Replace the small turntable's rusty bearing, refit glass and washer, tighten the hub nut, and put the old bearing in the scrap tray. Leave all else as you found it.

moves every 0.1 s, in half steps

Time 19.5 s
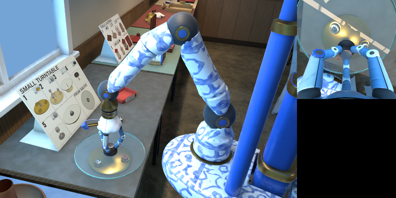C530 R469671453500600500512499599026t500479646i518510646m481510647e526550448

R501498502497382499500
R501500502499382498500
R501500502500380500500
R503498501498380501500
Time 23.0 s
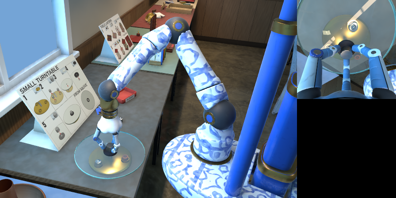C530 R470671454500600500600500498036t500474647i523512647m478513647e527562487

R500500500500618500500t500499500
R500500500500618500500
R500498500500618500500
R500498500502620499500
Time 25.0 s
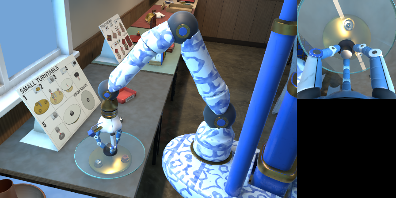C530 R469671453500600500473500596038t500473647i524514647m477513647e526550450

R500498500501618502500
R500498500503618501500
R500500500502620499500
R500500500500618500500
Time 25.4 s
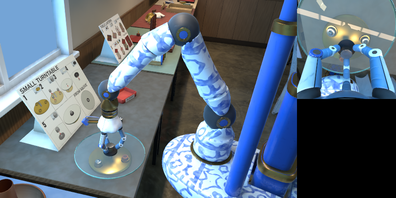C530 R469671453500600500557500582038t500473647i524514647m477513647e526550445

R500500500501618502500
R502500499502618499500
R500500500502612499500
R500500500502570499500
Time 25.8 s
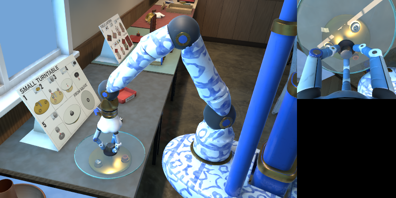C530 R469671454500600500599500510038t500473647i524514647m477513647e525551439

R500498500500526500500
hold
hold
Rt500503500i497498500m503498500
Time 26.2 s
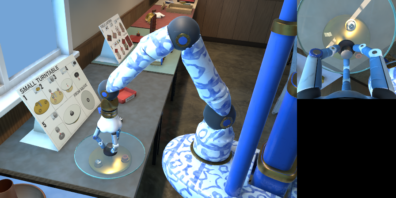C530 R469671453500600500600500499038t500473647i524513647m477513647e525551438

R500500500500498500500t500505500i495497500m505497500
Rt500505500i495497500
Rt500505500i495497500m505497500
Rt500501500m501500499
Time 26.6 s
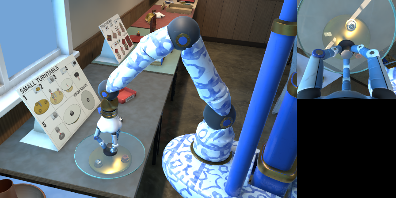C530 R469671453500600500600500499029t500478647i520511648m480511648e525551438

R501500502500492500500t500504498i494497497m506496497
R501500502500450500500t500508496i489494494m512493494
R500500500500406500500m512494495
R500500500500386500500m513495495
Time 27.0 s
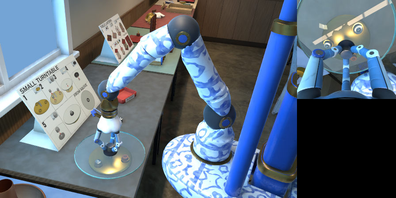C530 R469671454500600500594500534027t500478646i518511647m480510647e525551440

R500500500500380500500t500509497i489493495m514494494
R501500502498380501500t500510496i488492494m515494493
R501500502497382499500m516493493
R501500502499382498500i487492493
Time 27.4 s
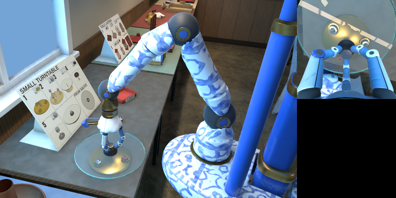C530 R469671454500600500522500597026t500478646i518510647m481510646e526550446

R500500500500382500500m515494493
R500500500498382501500e504498533
R501500502497380499500
R501500502499382498500
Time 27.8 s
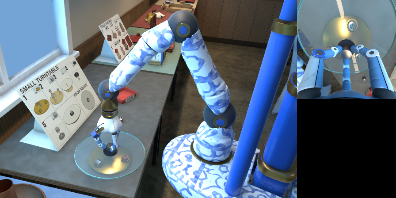C530 R469671454500600500439500579026t500478646i519510646m482510646e526550452

R501500502500382500500
R501500502498382501500
R501500502497382499500
R501500502499382498500
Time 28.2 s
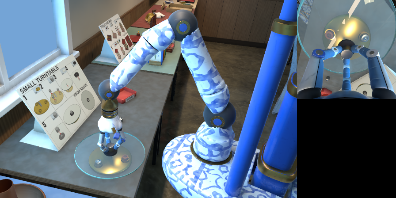C530 R469671454500600500400500503026t500479646i519510647m482511646e527551458

R501500502500382500500
R503500501500382500500
R502500499500382500500m513492494
R501500502499380498500
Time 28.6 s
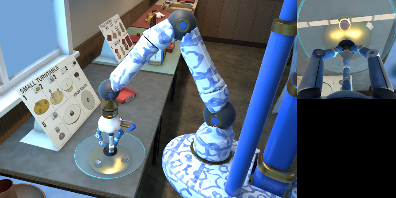C530 R469671454500600500434500425026t500479646i519511646m482511646e527552464

R501500502499380498500
R501500502500380500500
R501500502500382500500e502514541
R501500502500382500500
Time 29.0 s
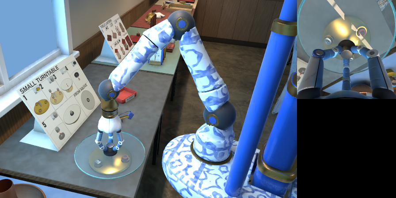C530 R469671454500600500516500401026t500479646i518511646m481510647e527554471

R501500502500380500500
R500500500500382500500
R501500502499382498500i487490493m515493493
R501500502499382498500
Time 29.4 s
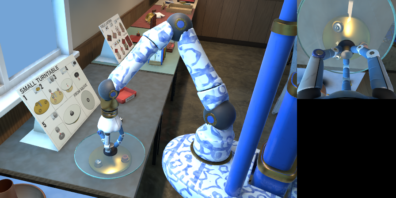C530 R470671454500600500587500450026t500479646i518511646m481510647e527558480

R501500502500382500500
R501500502500380500500
R501500502500390500500
R501500502500430500500
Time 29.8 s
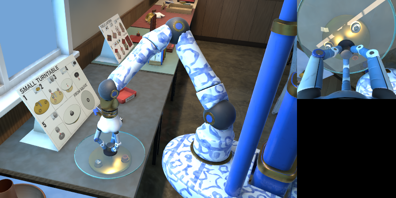C530 R470671454500600500596500529026t500479646i518510646m481510647e527564489

R501500502500474500500
Ri488492494m516494493
hold
Rt500508497i491494496m512496495
R501500502500504500500t500503499i497498499m504498499
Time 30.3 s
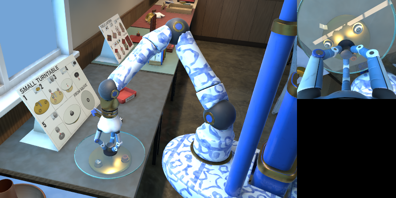C530 R470671454500600500594500534026t500478646i518510646m481510647e527565491

Rt500499500i501500500m499500500
Rt500499500i501501500
Rt500498500i501501500m499501500
R500500500t500498500i502501500m498501500
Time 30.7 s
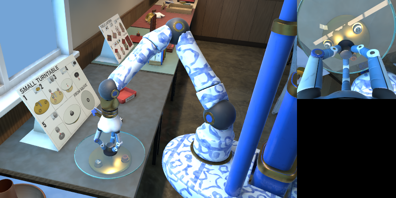C530 R470671454500600500594500533031t500476647i519511647m479511647e527564490

R500500500500508500500t500497500i503502500m497502500
R500500500500550500500
R502500499500594500500t500499500i502501500
R501500497500614500500m500501500
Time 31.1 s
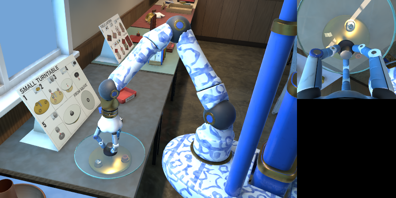C530 R470671454500600500599500487037t500473647i522513647m476512647e527562487

R500498500500618500500i501501500
R500498500500618500500
R500500500502618499500
R500500500502618499500
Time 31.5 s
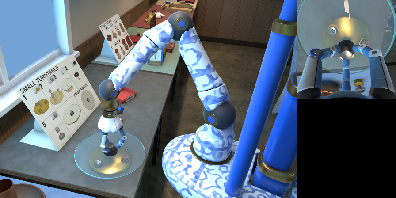C530 R470671454500600500554500416037t500473647i523514647m476513647e527556477

R500498500500620500500
R500498500500620500500
R500500500500618500500
R500500500500618500500e497492472
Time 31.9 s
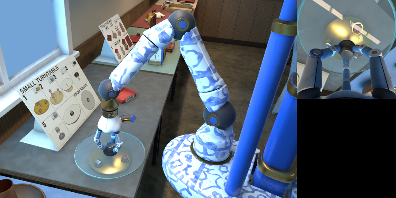C530 R469671454500600500468500405037t500473647i523514647m476513647e527553469

R500498500502618499500
R500500500502618499500
R499500498500618500500
R500498500500618500500
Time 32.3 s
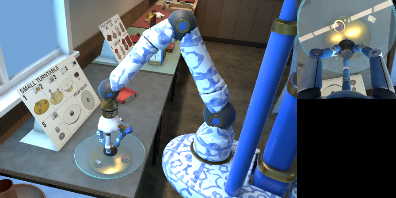C530 R469671454500600500407500464037t500473647i523514647m476513647e527551462

R501498502500618500500
R500500500500620500500
R500500500502620499500
R500500500502618499500
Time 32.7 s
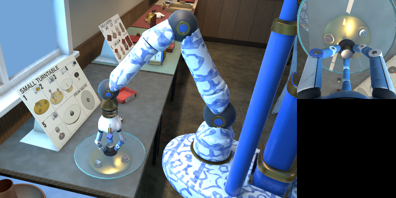C530 R469671454500600500413500550037t500473647i523514647m476513647e527550456

R500500500503618501500
R500498500501618502500
R500498500501618502500
R500500500500618500500
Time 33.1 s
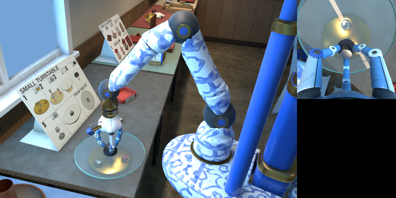C530 R469670454500600500483500599037t500473647i523514647m476513647e526550450

R500500500500620500500
R500500500502618499500
R500498500502618499500
R500498500503618501500e500500481
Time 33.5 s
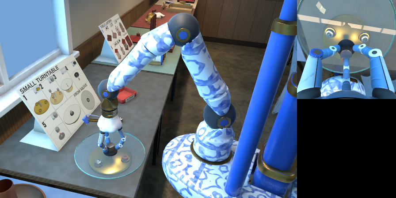C530 R469670454500600500566500575037t500473647i523514647m476513647e526550444

R500500500503618501500
R500500500500618500500
R499500498500610500500
R500500500502570499500
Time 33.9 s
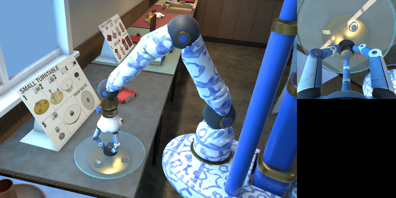C530 R469670454500600500600500504037t500473647i523514647m476513647e525550440

hold
R501500502500504500500
hold
Rt500503500i497498500m504498500
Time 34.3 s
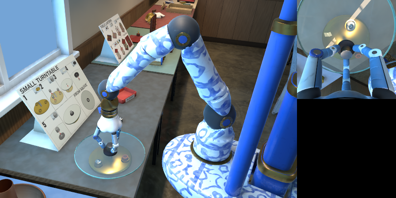C530 R469670454500600500600500499037t500473647i523514647m477513647e525551439

R502498499500498500500t500505500i495497500m506497500
Rt500505500
Rt500505500i495497500m506497499
Rt500500499i495497500m501500499
Rt500504498i496497498m506497497
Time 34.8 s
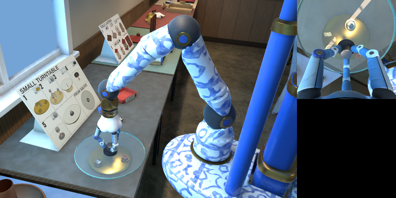C530 R469670453500600500600500499029t500477647i518511648m480511648e525550439

R500500500500492500500t500509497i491495495m511494495
R500500500500450500500t500510496i491494494m513493494
R500500500500406500500t500509497i491494495m512494495
R500500500498384501500i490493495m512493494
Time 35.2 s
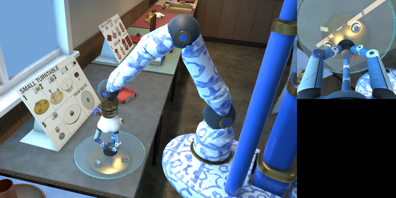C530 R469670454500600500594500534027t500478647i518511646m481510647e526550441

R500500500498382501500t500510496i489493495m514493494
R500500500500382500500t500511496i487492494m515492493
R502500499500382500500t500512495i487492493
R500500500499380498500m515491493
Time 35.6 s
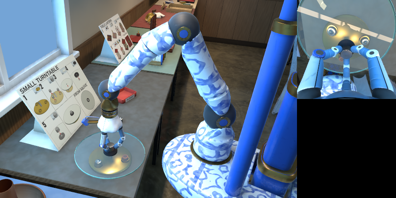C530 R469670453500600501544500590026t500478647i518511646m482510647e526550446

R501500502499380498500t500511495
R503500501497382499500i486492493
R503500501498382501500
R503500501500382500500
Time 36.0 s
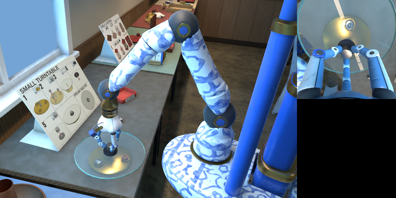C530 R469670454500600500458500591026t500479646i518511646m482510647e527550452

R502500499499382498500
R501500502499380498500
R501500502497380499500
R503500501500380500500
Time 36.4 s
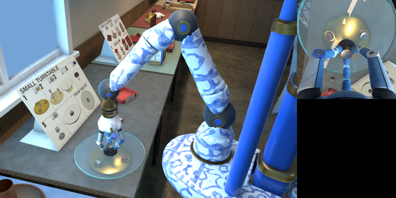C530 R469670453500600500401500514026t500479646i518511646m482510647e527550457

R503500501500380500500
R503500501499382498500
R501500502499382498500
R501500502500382500500e500510539
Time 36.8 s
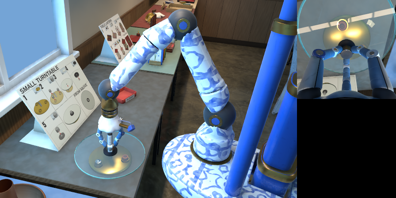C530 R469670453500600500419500441026t500479646i518511646m482510647e527551463

R503500501500382500500
R501500502499380498500
R501500502499380498500t500510496i487490493m515491492
R501500502500382500500
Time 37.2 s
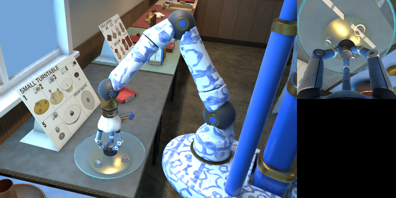C530 R469670454500600500494500400026t500479646i517511646m481510647e528554472

R503500501500382500500
R500500500500382500500
R501500502500380500500
R501500502500380500500
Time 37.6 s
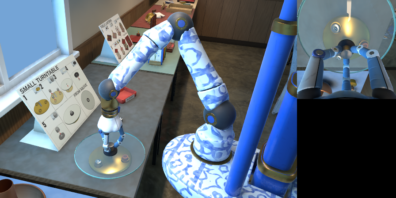C530 R470670454500600500581500441026t500479646i518510646m481510647e528557480

R500500500499382498500
R500498500499382498500
R500496500498390501500
R500494500498430501500
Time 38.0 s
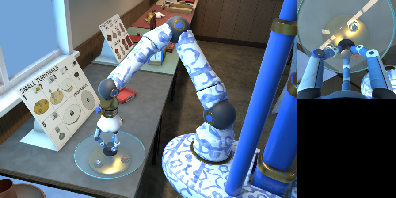C530 R470670454500600500599500513026t500478647i518510646m482510647e528563489

R500492500500474500500
hold
Rt500508497i491494496m511494495
hold
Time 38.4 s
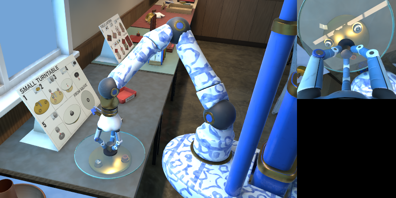C530 R470669454500600500594500534026t500478647i518510646m482510647e528564490

hold
Ri490494495
hold
hold
R500478504500506500500
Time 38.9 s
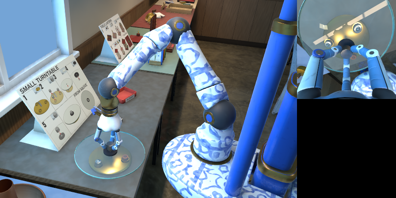C530 R470669454500600500594500534026t500478647i518510647m482511647e528564490

R499460510500514500500
R495468522500540500500
R488488535500566500500t500509496i488494494m511492494
R485496544500580500500t500510496i486493494m512491494
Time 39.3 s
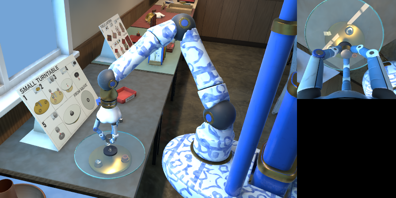C530 R468663459500600500600500498026t500478647i518510646m482510647e532560488

R485498549500586500500t500512495i485493493m514491493
R486500550500588500500i486492493
R485500549502588499500
R485498549502588499500
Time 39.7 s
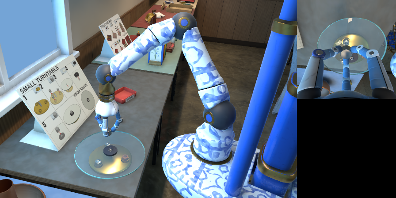C530 R465663470500600500578499437026t500478647i518510646m481510647e532558486

R485498549503586501500
R485498549501586502500e496502498
R485500549500588500500
R484500552502588499500
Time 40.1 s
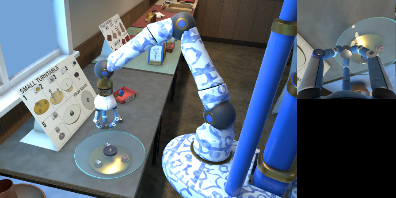C530 R462663481500600500523499403026t500478647i518510646m481510647e531558485

R483498550503588501500
R484498547501588502500
R486498550500588500500
R486500550500588500500
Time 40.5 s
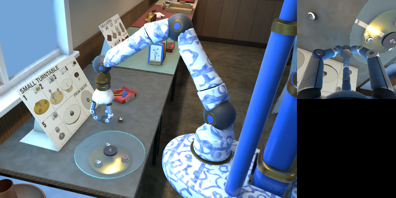C530 R459663492500600500460500409026t500478647i518510646m481510647e528559484

R485500549503588501500
R486502546503588501500
R487508541500586500500
R488520538500576500500
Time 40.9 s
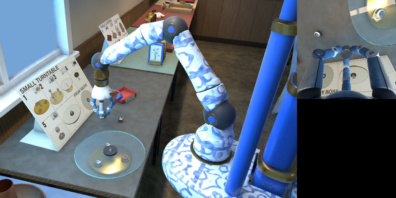C530 R456665501500600500413500451026t500478647i518510646m481510647e524561483

R490536534500562500500
R493560523501536502500
R497578514
R500572504
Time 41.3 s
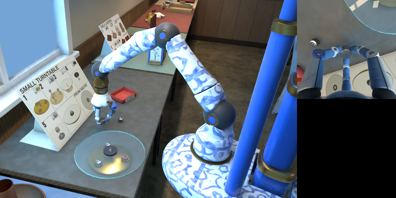C530 R454678506500600500404500472026t500478647i518510646m481510647e519568486

R500552500
R502532499
R502520499500500500500
hold
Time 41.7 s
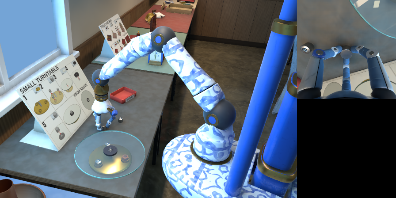C530 R454685506500600500404500472026t500478647i518510646m481510647e516572488

R500502500
hold
hold
Rt500509496i490494495m511494495
R500500500500502500500t500503499i496498499m504498499
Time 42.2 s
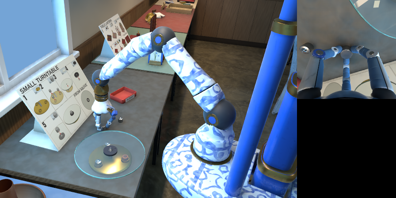C530 R454685506500600500404500472026t500478647i518510646m481510647e515572488

Rt500499500i501500500m499500500
Rt500499500i501501500m499500500
Rt500498500i501501500m499501500
R500500500t500498500i502501500m498501500
Rt500495500i505503500m495503500
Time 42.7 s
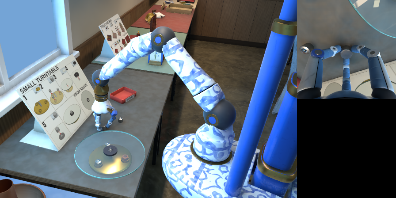C530 R454685506500600500404500473031t500475647i520512647m479511647e515572488

Rt500496500m496503499
Rt500498500
R500496500t500503500i497498500m504498500
R500474500t500506500i495497500
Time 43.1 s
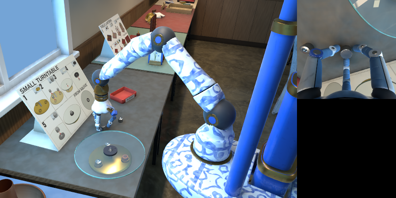C530 R454685506500600500404500473036t500474647i522513647m477513647e515572488

R500448500
R502422499t500505499i495497498m505497498
R506406499500502500500t500501500i499499500m501499500
R529414494488514500500
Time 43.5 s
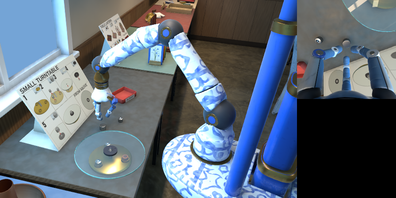C530 R455667505499600499403499475027t500478647i518511646m481510647e521565484

R555438490476528498500m499501500
R581468486464542498500
R595492480456552501500e576476529
R597504474452556501500e576482533
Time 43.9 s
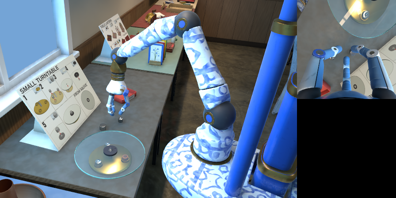C530 R473662501494596474400495508028t500478647i519511647m481511646e535557487

R588506472451556499500e569488529
R581508467451556499500e564492524
R577508465451556499500e565496522
R571506466452556501500e561500524
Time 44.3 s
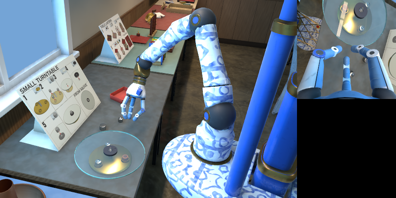C530 R487663494479585451410502543028t500478647i519511647m481511646e550554491

R560508468452556501500e559506528
R552508471452556501500
R549508473451554499500
R544508476453554500500
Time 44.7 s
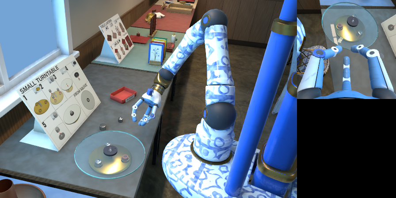C530 R499664487452562438437525574028t500478647i519511647m481511646e562556496

R535512481454554502500
R527526486456544508500
R520544490457530514500
R511554496465514519500
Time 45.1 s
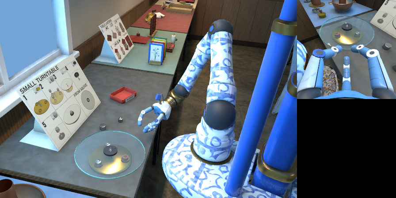C530 R504669484432541439457544579028t500478647i519511647m481511646e574568509

R504552500477504521500
R502534499489500513500
R500512500498500504500
hold
